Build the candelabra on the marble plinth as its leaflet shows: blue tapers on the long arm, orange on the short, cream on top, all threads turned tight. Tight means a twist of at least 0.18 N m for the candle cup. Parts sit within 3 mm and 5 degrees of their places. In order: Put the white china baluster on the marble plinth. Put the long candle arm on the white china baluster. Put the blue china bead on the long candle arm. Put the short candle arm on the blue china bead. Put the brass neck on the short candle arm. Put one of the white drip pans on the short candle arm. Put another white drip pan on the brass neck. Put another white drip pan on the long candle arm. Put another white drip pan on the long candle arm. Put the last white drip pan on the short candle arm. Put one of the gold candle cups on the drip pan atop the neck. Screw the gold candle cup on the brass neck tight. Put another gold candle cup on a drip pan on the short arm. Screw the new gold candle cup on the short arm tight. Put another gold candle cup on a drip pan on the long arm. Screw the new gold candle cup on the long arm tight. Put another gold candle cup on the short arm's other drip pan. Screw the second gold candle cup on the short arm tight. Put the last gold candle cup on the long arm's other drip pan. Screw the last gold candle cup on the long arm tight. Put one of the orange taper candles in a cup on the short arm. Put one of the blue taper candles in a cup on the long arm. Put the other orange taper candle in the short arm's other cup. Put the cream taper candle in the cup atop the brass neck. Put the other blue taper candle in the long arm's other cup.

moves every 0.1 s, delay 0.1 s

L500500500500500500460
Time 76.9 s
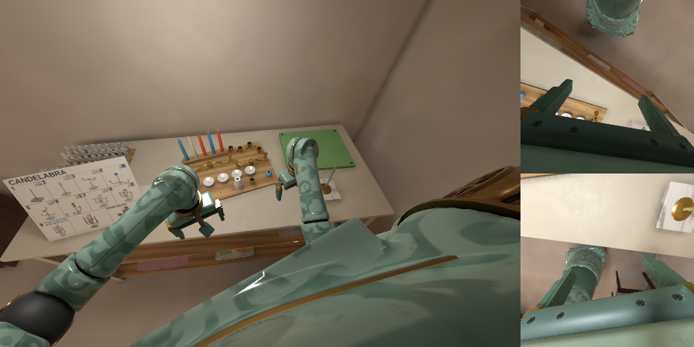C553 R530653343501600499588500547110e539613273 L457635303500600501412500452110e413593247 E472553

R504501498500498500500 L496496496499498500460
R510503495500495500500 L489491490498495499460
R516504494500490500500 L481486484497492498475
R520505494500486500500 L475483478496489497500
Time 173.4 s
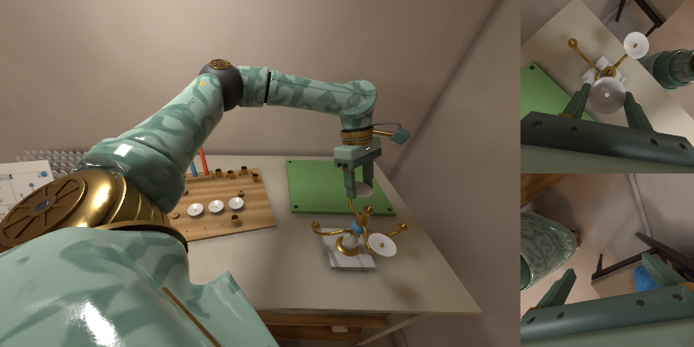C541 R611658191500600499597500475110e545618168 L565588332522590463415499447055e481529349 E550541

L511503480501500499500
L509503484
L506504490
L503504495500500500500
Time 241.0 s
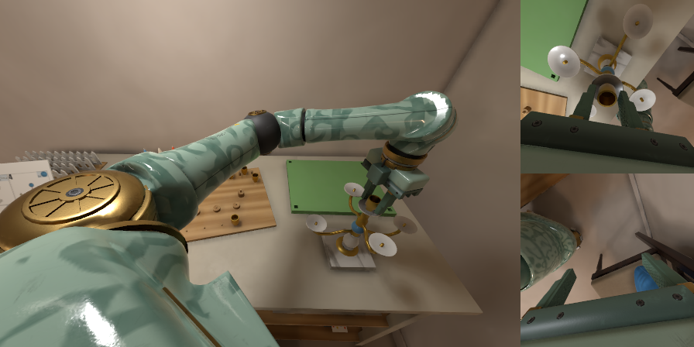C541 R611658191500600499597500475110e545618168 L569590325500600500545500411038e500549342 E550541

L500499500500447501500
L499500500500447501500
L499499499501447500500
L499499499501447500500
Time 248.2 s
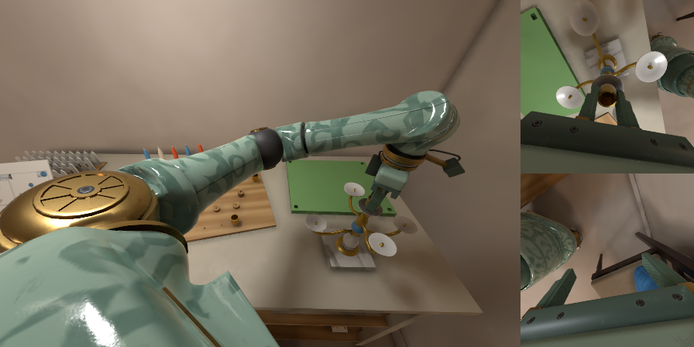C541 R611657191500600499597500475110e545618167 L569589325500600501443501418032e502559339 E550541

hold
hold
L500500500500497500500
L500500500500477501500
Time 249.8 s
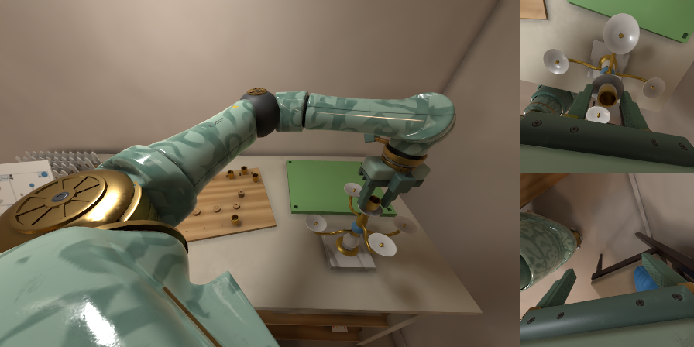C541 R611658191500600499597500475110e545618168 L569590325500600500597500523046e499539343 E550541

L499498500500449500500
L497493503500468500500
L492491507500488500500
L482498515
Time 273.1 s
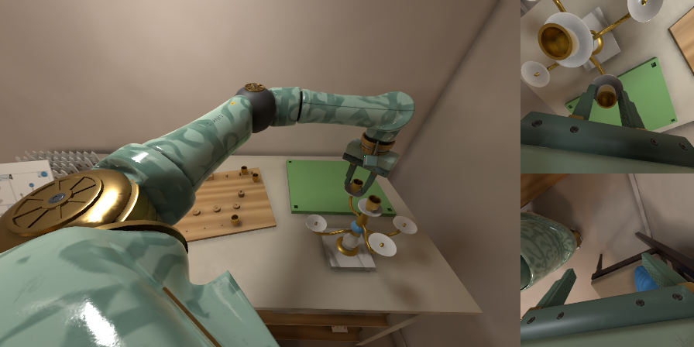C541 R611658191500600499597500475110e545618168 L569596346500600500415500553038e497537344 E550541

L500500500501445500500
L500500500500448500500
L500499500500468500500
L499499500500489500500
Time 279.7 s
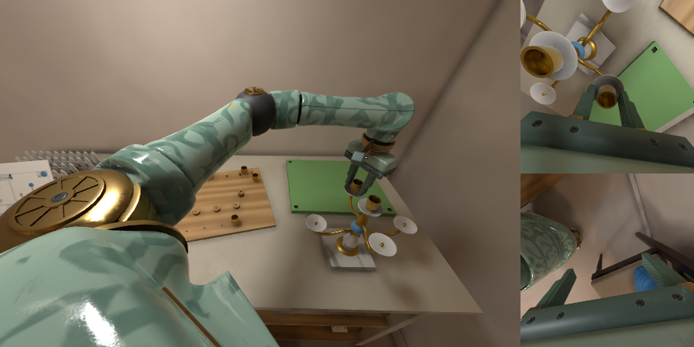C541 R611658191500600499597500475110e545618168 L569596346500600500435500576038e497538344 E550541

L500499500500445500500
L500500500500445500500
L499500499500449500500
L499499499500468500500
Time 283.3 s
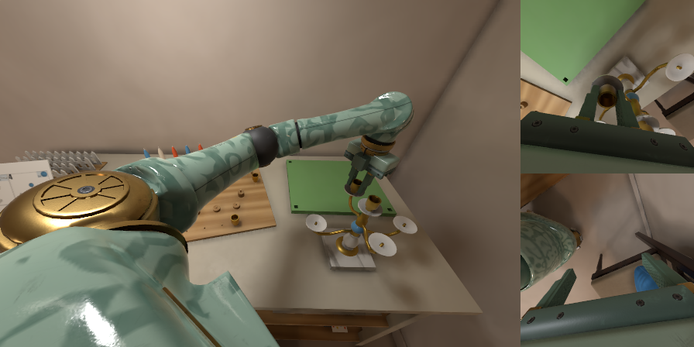C541 R611658191500600499597500475110e545618168 L569596346500600500542500409028e499559340 E550541

L500501499499533500500
hold
L499500499500503499500
hold
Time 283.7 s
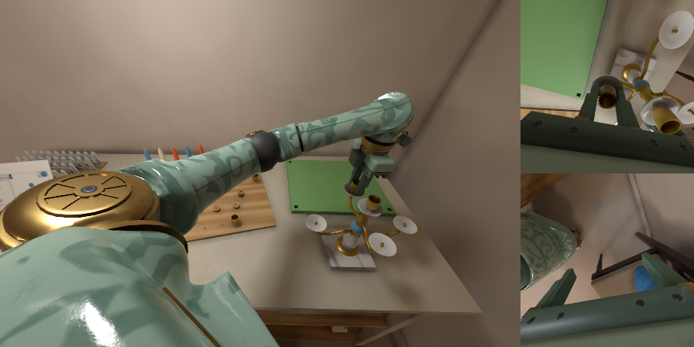C541 R611658191500600499597500475110e545618168 L569596346500600500506500400028e500561339 E550541

hold
L499500499499513500500
L499500499499522500500
L500500500500517500500
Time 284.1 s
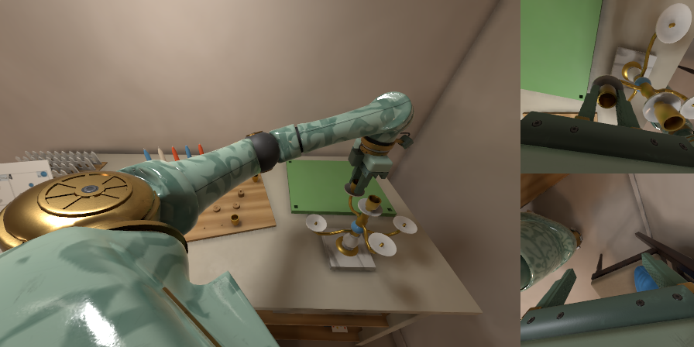C541 R611658191500600499597500475110e545618168 L569596347500600500489500401028e500562339 E550541

hold
hold
L501500499499512500500
L501500499499521500500e503508495
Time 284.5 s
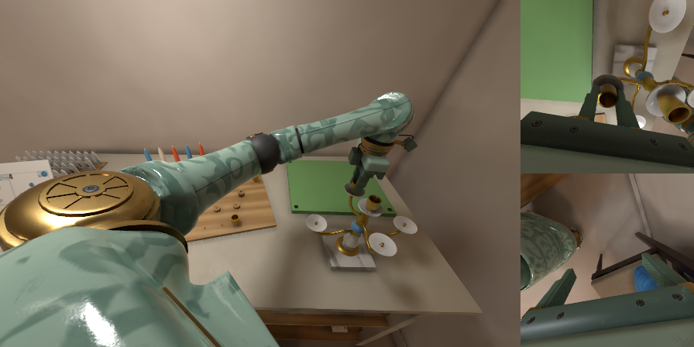C541 R611657191500600499597500475110e545618168 L569596347499600500477500403028e501563339 E550541

L501500499499517499500
hold
hold
hold
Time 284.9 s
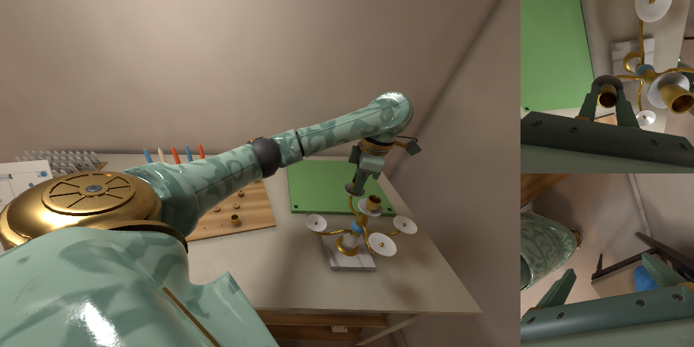C541 R611657191500600499597500475110e545618168 L569596347500600500464500407028e501564337 E550541

hold
L500500499499501500519
hold
L500500500500501500500
hold
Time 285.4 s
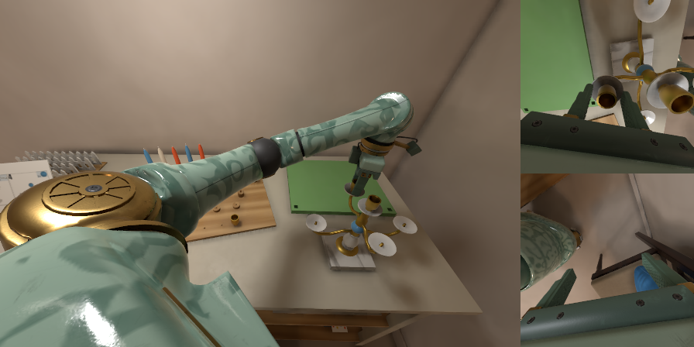C541 R611658191500600499597500475110e545618168 L569596346500600500464500407047e501565337 E550541

L500500500500488500500
L500500499500466500500
L499499500500450500500
L499498500500445500500
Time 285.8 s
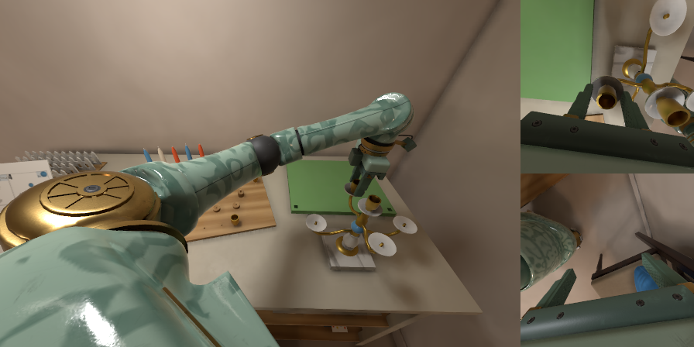C541 R611658191500600499597500475110e545618168 L569597346500600500507500400047e500562339 E550541

L499499500500445501500
L500500500501445501500
L500499500501445500500
L500499500500445500500
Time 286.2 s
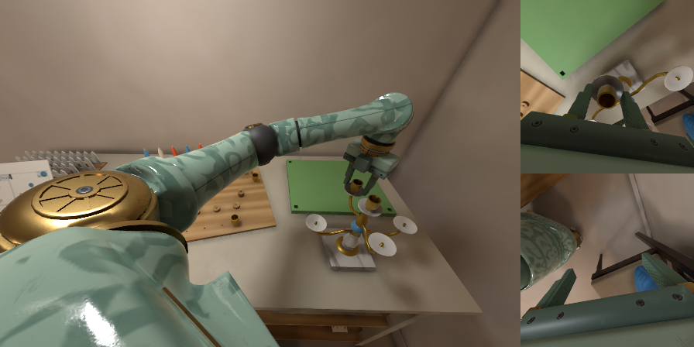C541 R611658191500600499597500475110e545618168 L569597346500600500578500438047e498556341 E550541

L499499500500445500500
L499499500501445500500
L500499500501445501500
L500500499500445501500
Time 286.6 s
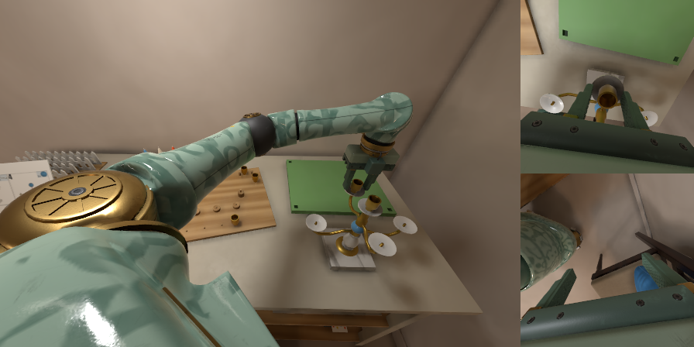C541 R611658191500600499597500475110e545618168 L569597346500600500600500506047e497553343 E550541

L500499499500445500500
L499499500500445500500
L497496502500456500500
L494491504500477500500
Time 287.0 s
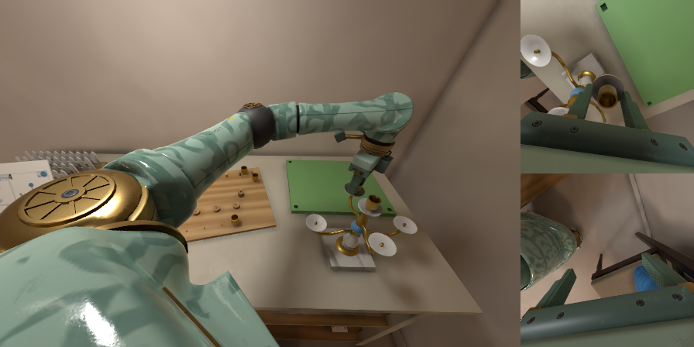C541 R611658191500600499597500475110e545618168 L569596346500600500565500576047e497548343 E550541

L486493510500490500500e487499506
L474501519500491500500
L465510527500488500500
L461514531500485500500
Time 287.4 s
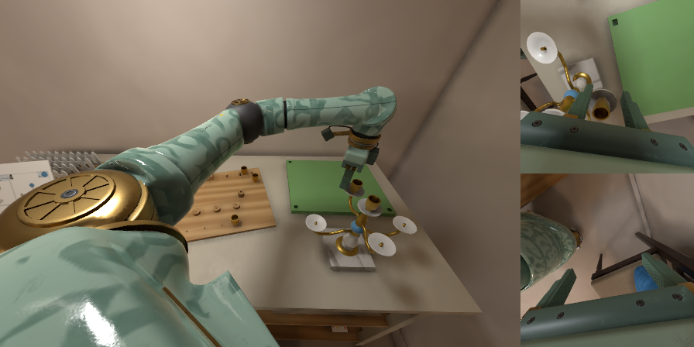C541 R611658191500600500597500475110e545618168 L559597354500600500545500589047e487547348 E550541

L460514531500483501500
L461513530500482501500
L462513528500482500500
L464512527500481500500
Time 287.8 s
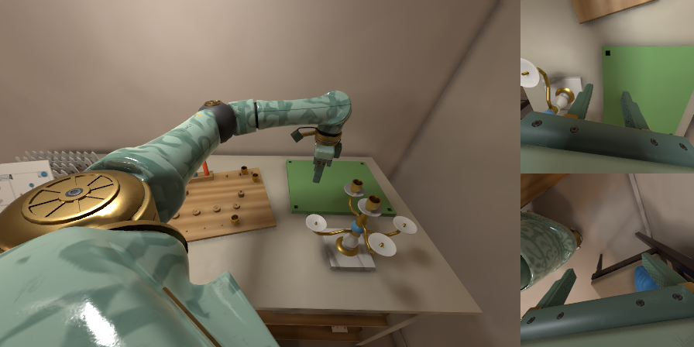C541 R611658191500600500597500475110e545618168 L544602366500600500523500597047e475549351 E550541

L467511526500481501500
L469511525500482501500
L469511524500482500500
L469511524500481500500
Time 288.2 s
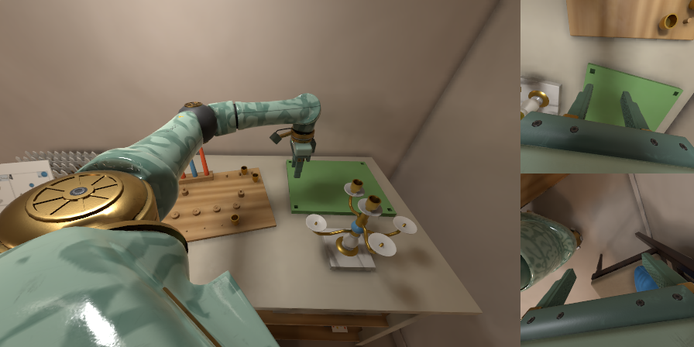C541 R611658191500600500597500475110e545618168 L528608378500600499492501600047e461551352 E550541

L469510524501481500500
L469510524501482500500
L468510525500482500500
L467511527500482500500
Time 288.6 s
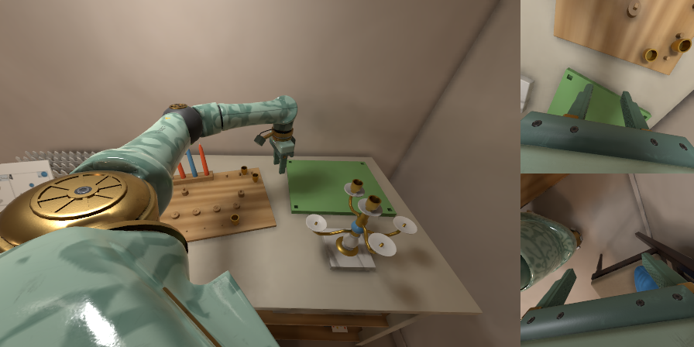C541 R611658191500600500597500475110e545618168 L514613389500600500464500593047e453551351 E550541

L465513528500482500500
L464513529501481500500
L462513530501482501500
L462512531501483501500
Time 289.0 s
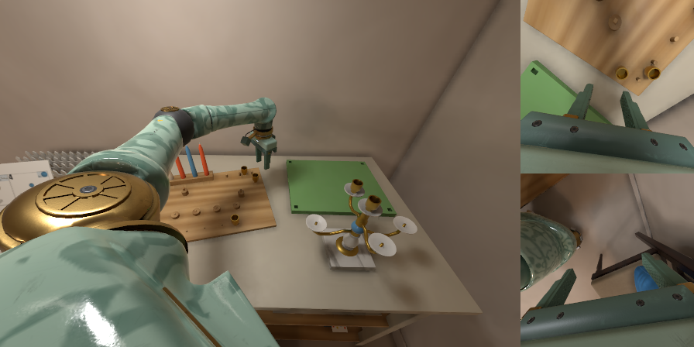C541 R611658191500600500597500475110e545618168 L500618400500600500442500582047e449552350 E550541

L466512529500485500500
L470511525500488500500
L476510519501491500500
L483508514501494500500
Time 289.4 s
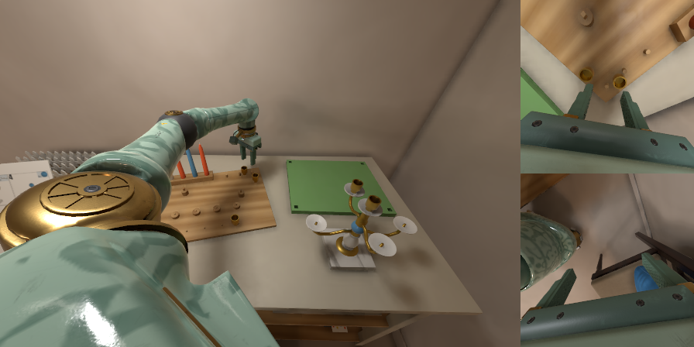C541 R611658191500600499597500475110e545618168 L486623412500600499426501568047e451555350 E550541

L490506509501497500500
L496503504
L499500501
hold
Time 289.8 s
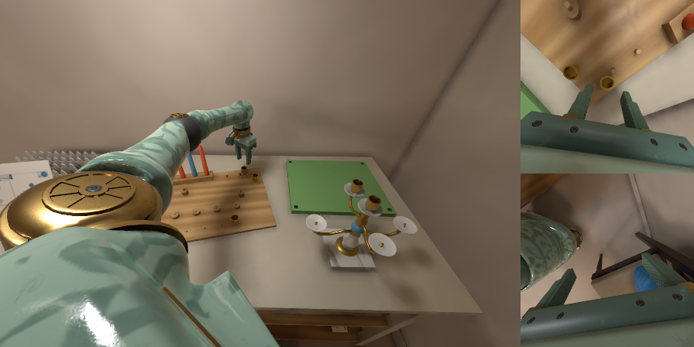C541 R611658191500600499597500475110e545618168 L482625415500600500424500565047e453556350 E550541

hold
L500508500
L500517500
L500522499
L500523499
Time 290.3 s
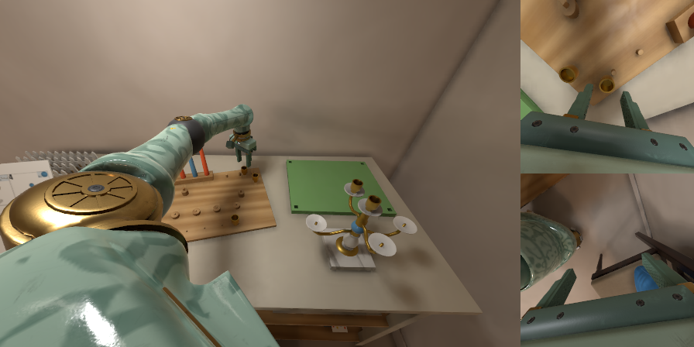C541 R611658191500600499597500475110e545618168 L482630415500600500424500565047e455558350 E550541

L500521500
L501515500
L500508500
L499502500
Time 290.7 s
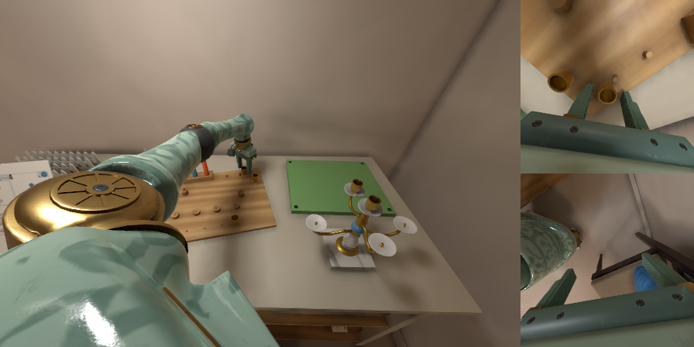C541 R611658191500600499597500475110e545618168 L482638415500600500424500565047e461563349 E550541

hold
hold
L500500500500500500471
hold
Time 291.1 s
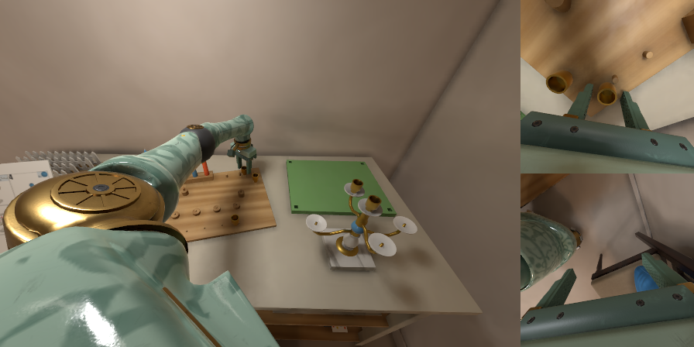C541 R611658191500600499597500475110e545618168 L482639415500600500424500565042e461563349 E550541

hold
hold
L500497499
L502490499
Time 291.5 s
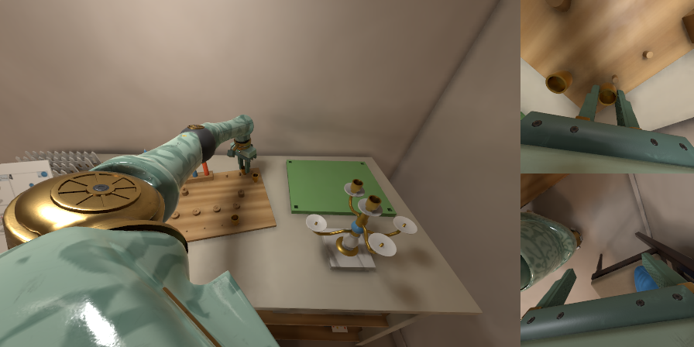C541 R611658191500600499597500475110e545618168 L482639415500600500424500565027e461563349 E550541

L507482499
L520479496
L532479492500499500500e504488504
L541479490500497501500
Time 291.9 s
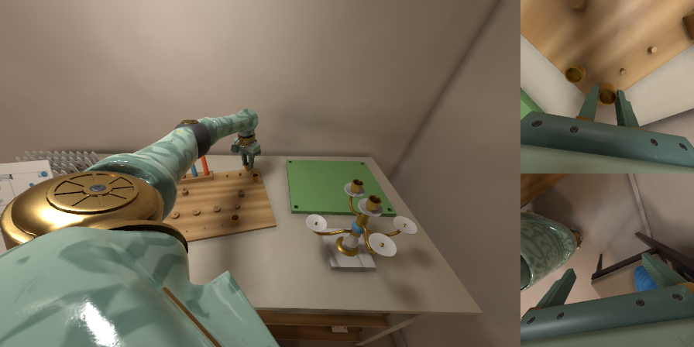C541 R611658191500600499597500475110e545618168 L490630414500600500423500564027e459558350 E550541

L545478487500495500500
L546477485500493500500
L544477484500491500500
L545477482500490500500
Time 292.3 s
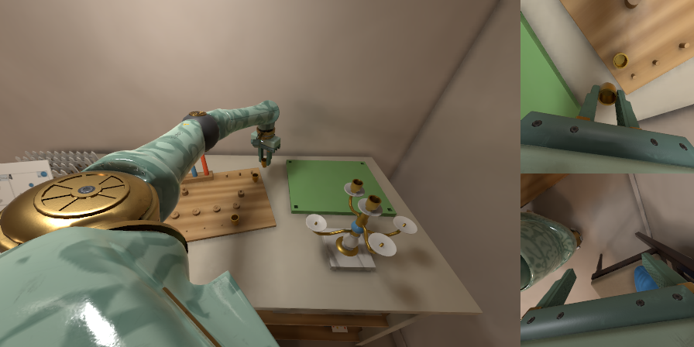C541 R611658191500600499597500475110e545618168 L507622409499600501418499557027e464555351 E550541

L545477481500490500500
L544477480500489500500
L543478479500488500500
L542478478500487499500e524487497
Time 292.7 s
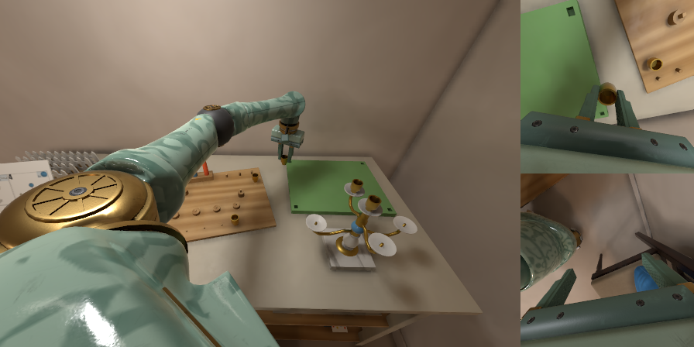C541 R611658191500600499597500475110e545618168 L529611399499600501409499541027e476551350 E550541

L542477476500486499500
L541477475500486500500
L540478474500486500500
L540479472500485500500
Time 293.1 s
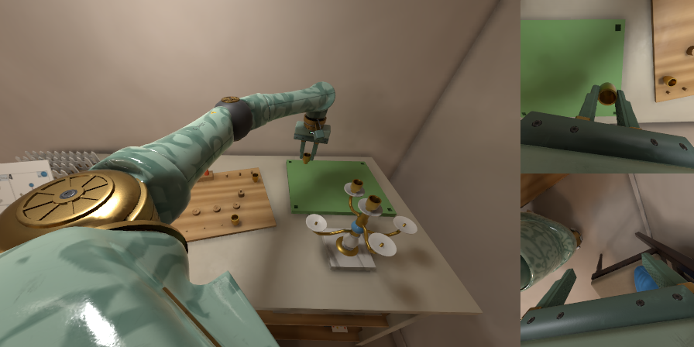C541 R611658191500600499597500475110e545618168 L545602390499600501403499524027e485546349 E550541

L539480470500485500500
L538481469500486500500
L538482468500486500500
L538483466500486499500
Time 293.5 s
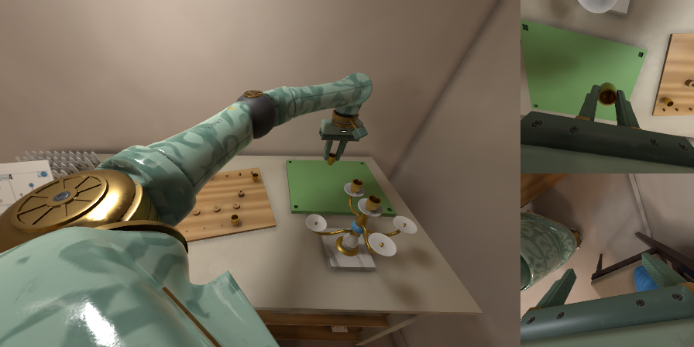C541 R611658191500600499597500475110e545618168 L564593375499600500400499499027e501540342 E550541

L536485465500487499500
L535488463500488500500
L534491461500489500500
L533495459500490500500
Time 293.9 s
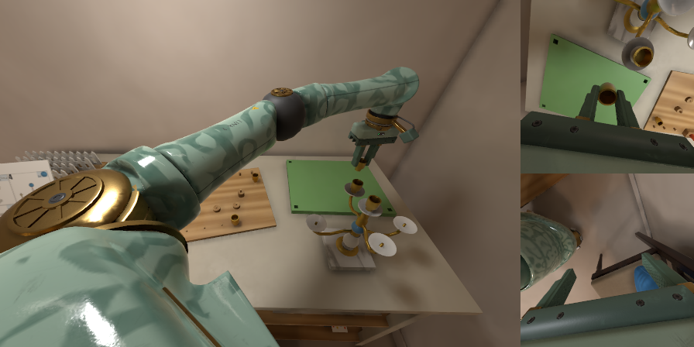C541 R611658191500600499597500475110e545618168 L578588362499600500402499482027e510538335 E550541

L531501458500490500500
L527509459500491500500
L523515461500493499500e518503481
L518519468500496499500
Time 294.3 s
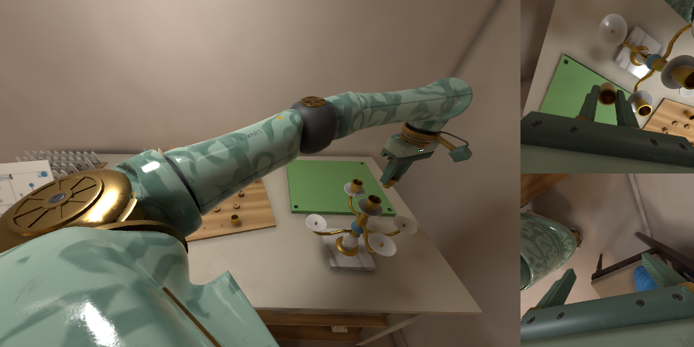C541 R611658191500600499597500475110e545618168 L592592342499600500406499467027e523538322 E550541

L512520475
L507519481
L505515488
L502507494
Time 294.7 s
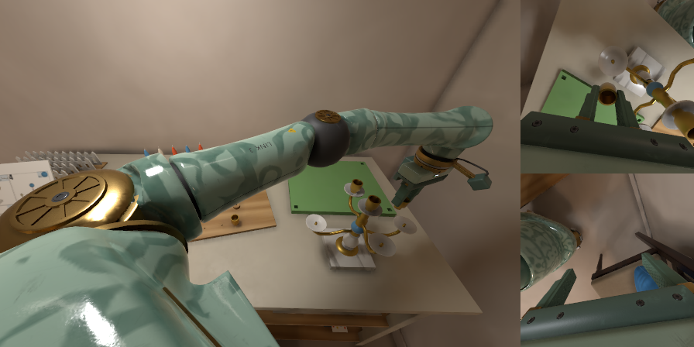C541 R611658191500600499597500475110e545618168 L597600334500600500406500466027e526542318 E550541

L500502498
hold
hold
L502500491
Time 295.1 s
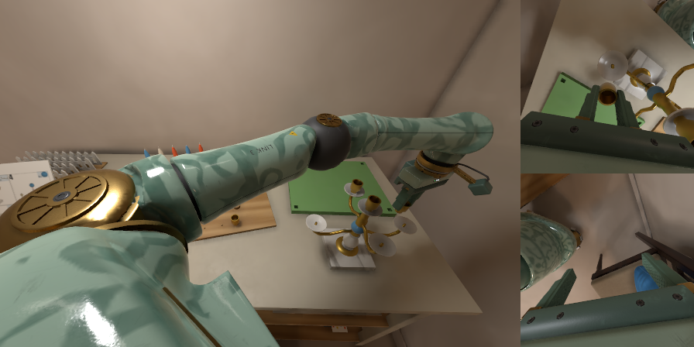C541 R611658191500600499597500475110e545618168 L597601333500600500406500466027e526543318 E550541

L504501483500499500500
L505503481
L504504485
L502504490
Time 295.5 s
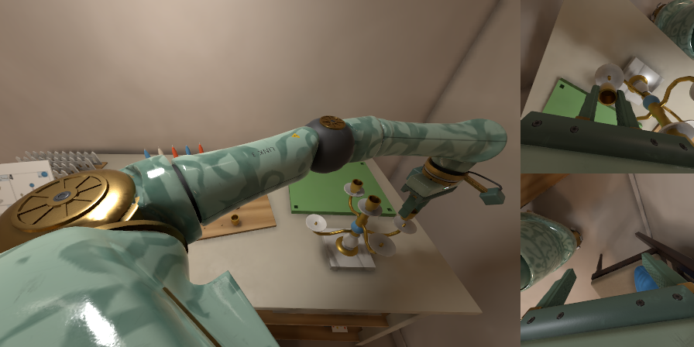C541 R611658191500600499597500475110e545618168 L599602326500600500406500465027e527543316 E550541

L501503495
hold
hold
hold
L499501500
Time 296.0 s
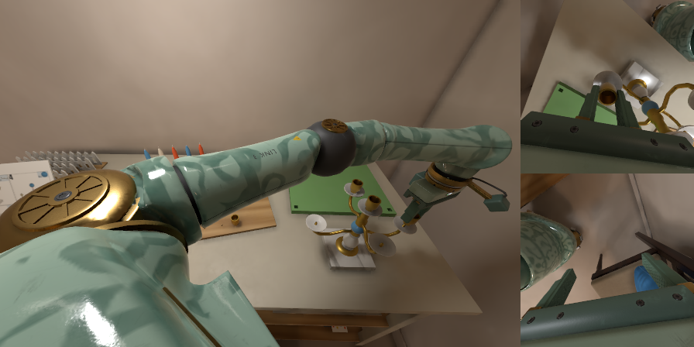C541 R611658191500600499597500475110e545618168 L599603325500600500406500465027e528544316 E550541

L499503500
L499506500
L500507500
L500506500
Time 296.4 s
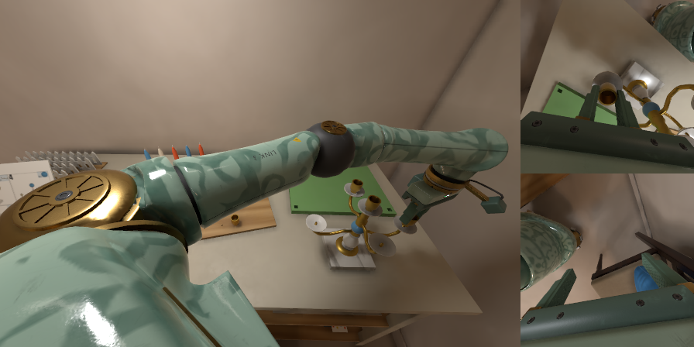C541 R611658191500600499597500475110e545618168 L599605325500600500406500465027e527545316 E550541

L500505500
hold
hold
hold
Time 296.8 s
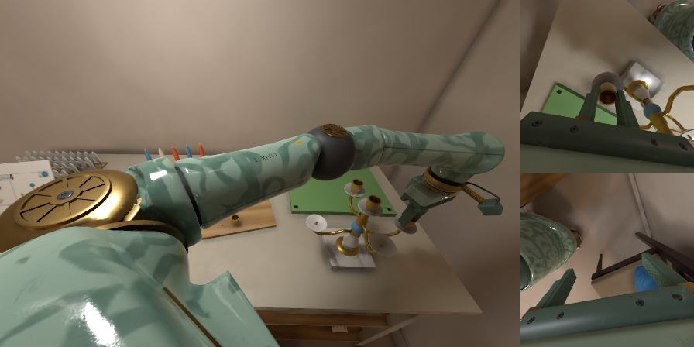C541 R611658191500600500597500475110e545618168 L599606325500600500406500466027e528546316 E550541

L500502500500523500500
L500502500500547500500
L500503500500555500500
L500503499499556500500
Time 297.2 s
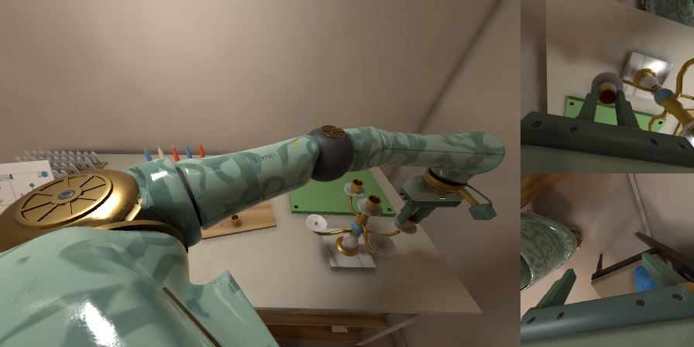C541 R611658191500600500597500475110e545618168 L599606325500600500400500509027e528546316 E550541

L500503499499556500500
L500503499499556500500e500502500
L500503499499556500500
L499503499499556500500
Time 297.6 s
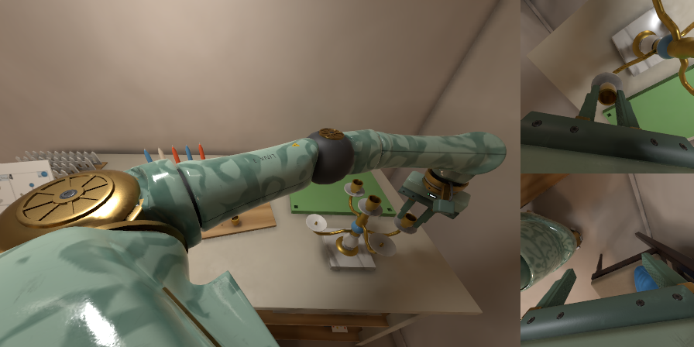C541 R611658191500600500597500475110e545618168 L600606325500600501448499585027e528548315 E550541

L499503500499557500500
L499503500499557501500
L499503500499556501500
L499503500499556501500
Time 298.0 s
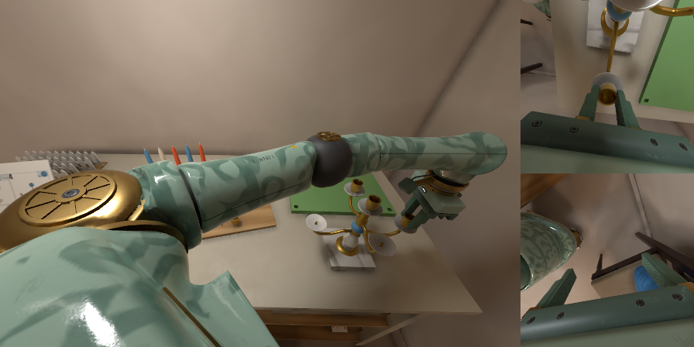C541 R611658191500600500597500475110e545618168 L600606325500600501529499596027e528550315 E550541

L499503500499556501500
L499503500499556501500e499501499
L499503501499556501500
L499503501499556501500
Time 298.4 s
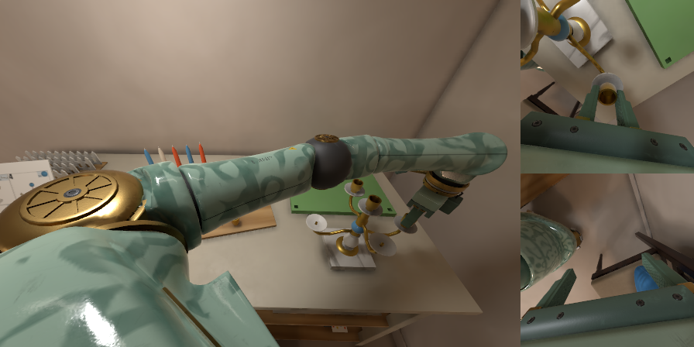C541 R611657191500600500597500475110e545618168 L600606325500600501590500543027e528550315 E550541

L499503501499556500500
L499503501499556500500
L499503501499556501500
L500503501499556501500
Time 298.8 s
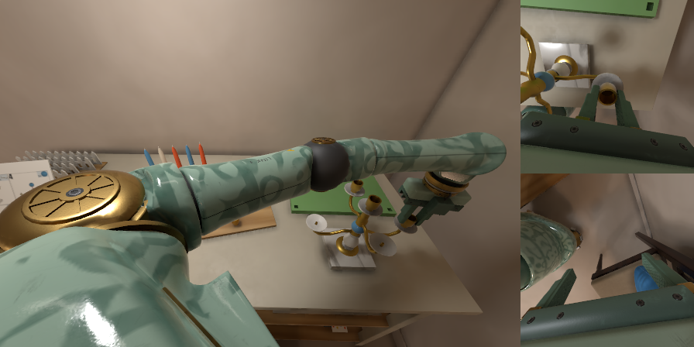C541 R611657191500600500597500475110e545618168 L599606325500600500592500461027e528552315 E550541

L500503501499556500500e501500499
L500503501499556500500
L500503501499556500500
L500503501499553500500
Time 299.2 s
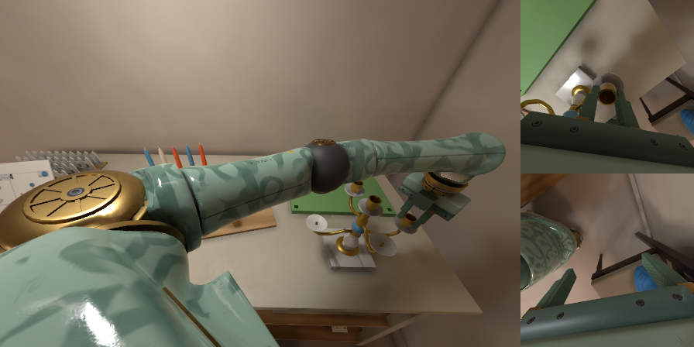C541 R611658191500600500597500475110e545618168 L599606325500600501533501406027e528553315 E550541

L500503500499533500500
L500503500499512500500
hold
hold
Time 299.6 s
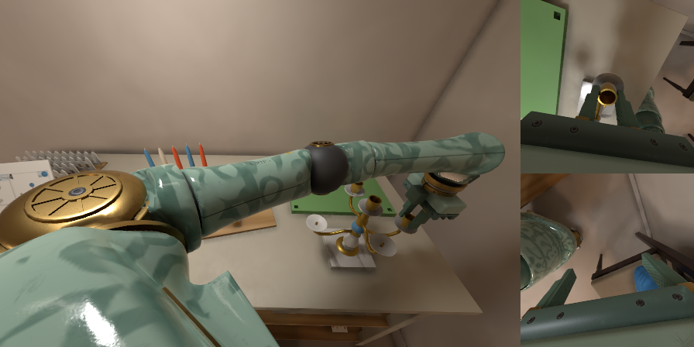C541 R611658191500600500597500475110e545618168 L599606325500600501504501400027e527553315 E550541

L500503500499500500511
hold
hold
hold
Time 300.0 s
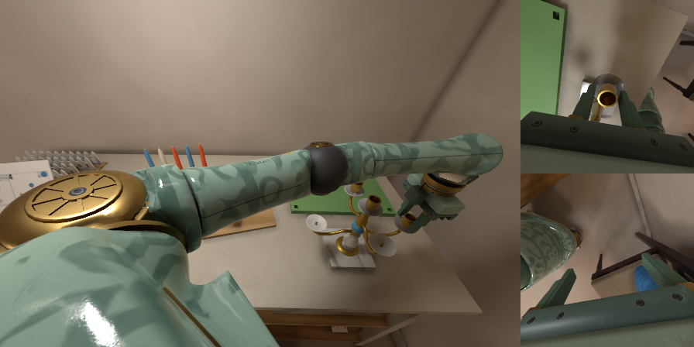C541 R611658191500600499597500475110e544618168 L599607325500600500504500400038e527553315 E550541

L500499499500497500500
L500499499500478500500
L500499500501458500500
L500500500501449501500
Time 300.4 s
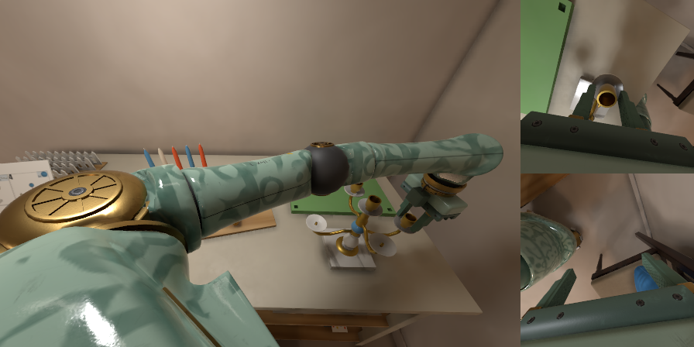C541 R611658191500600499597500475110e545618168 L599607325500600500536500407038e527553315 E550541

L500500500500448500500
L500499499500448500500e500495502
L499499500501448500500
L500499501501447500500
